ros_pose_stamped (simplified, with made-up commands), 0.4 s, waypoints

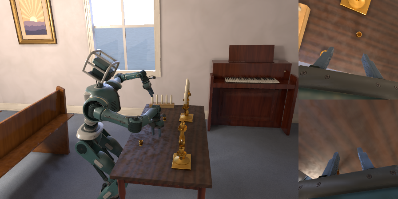R 445 -66 67, 0 -1 -100, 87 -49 1, 47. L 378 389 236, 41 -1 -91, 0 -100 1, 73. Base. Camera 576 -1648 930, -10 93 -34, 99 10 -3
right_pose: {position: {x: 0.4452, y: -0.0661, z: 0.0673}, orientation: {x: 0.863, y: 0.505, z: -0.004, w: 0.005}}
right_gripper: {position: 0.0470}
left_pose: {position: {x: 0.3782, y: 0.3887, z: 0.2361}, orientation: {x: 0.977, y: -0.001, z: 0.212, w: 0.003}}
left_gripper: {position: 0.0731}
base: {forward: 0.0000, left: 0.0000, turn_left: 0.000}

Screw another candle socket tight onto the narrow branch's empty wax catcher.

right_pose: {position: {x: 0.4448, y: -0.0661, z: 0.0677}, orientation: {x: 0.863, y: 0.505, z: -0.002, w: 0.005}}
left_pose: {position: {x: 0.3778, y: 0.3888, z: 0.2362}, orientation: {x: 0.977, y: -0.001, z: 0.212, w: 0.003}}
base: {forward: -0.0064, left: 0.0642, turn_left: 0.186}
